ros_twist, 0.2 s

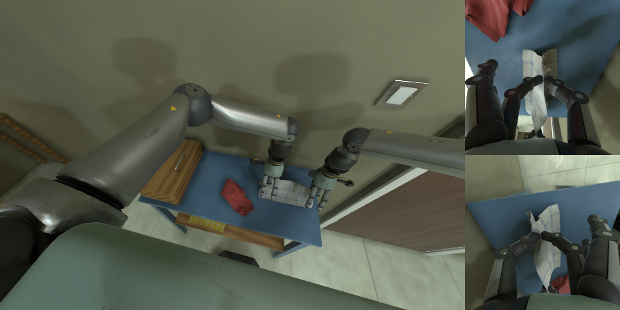R 505 -258 96, 0 0 -100, -100 5 0, 0, tips 0 -13 144, 23 78 145, 0 4 144, -23 78 145. L 512 -64 98, 0 0 -100, 100 0 0, 0, tips 0 12 145, 23 -78 145, 0 -5 147, -23 -89 140. Base. Camera 130 15 727, 60 14 -79, 23 -97 0

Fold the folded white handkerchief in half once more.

right_twist: {linear: {x: -0.053, y: 0.007, z: 0.097}, angular: {x: 0.00, y: -0.01, z: 0.03}}
right_gripper: {position: 0.000}
right_thumb: {thumb_x: 0.000, thumb_y: 0.000, thumb_z: 0.000}
right_index: {index_x: 0.000, index_y: 0.000, index_z: 0.000}
right_middle: {middle_x: 0.000, middle_y: 0.000, middle_z: 0.000}
right_ring: {ring_x: 0.000, ring_y: 0.000, ring_z: 0.000}
left_twist: {linear: {x: -0.071, y: 0.011, z: 0.096}, angular: {x: 0.00, y: 0.00, z: 0.00}}
left_gripper: {position: 0.001}
left_thumb: {thumb_x: 0.000, thumb_y: 0.000, thumb_z: 0.000}
left_index: {index_x: 0.000, index_y: 0.000, index_z: 0.000}
left_middle: {middle_x: 0.000, middle_y: 0.000, middle_z: 0.000}
left_ring: {ring_x: 0.000, ring_y: 0.000, ring_z: 0.000}
cmd_vel: {linear: {x: 0.000, y: 0.000}, angular: {z: 0.00}}
